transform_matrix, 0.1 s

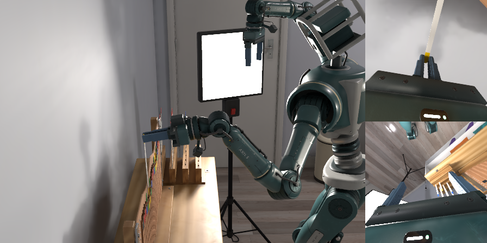R 352 -6 427, 0 0 -100, 0 100 0, 110. L 395 720 353, 87 47 -17, -47 88 0, 11. Base. Camera -302 1728 849, 47 -81 -35, -87 -49 -3
right matrix: -1.000 0.001 0.001 0.352 0.001 1.000 0.002 -0.006 0.000 0.002 -1.000 0.427; gripper: 0.110
left matrix: -0.147 -0.475 0.868 0.395 -0.080 0.880 0.468 0.720 -0.986 0.000 -0.167 0.353; gripper: 0.011
base: 0.000 0.000 0.000

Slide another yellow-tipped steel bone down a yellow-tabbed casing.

right matrix: -1.000 0.001 0.001 0.352 0.001 1.000 0.002 -0.006 -0.001 0.002 -1.000 0.427
left matrix: -0.148 -0.469 0.871 0.394 -0.081 0.883 0.462 0.719 -0.986 -0.002 -0.168 0.319; gripper: 0.009
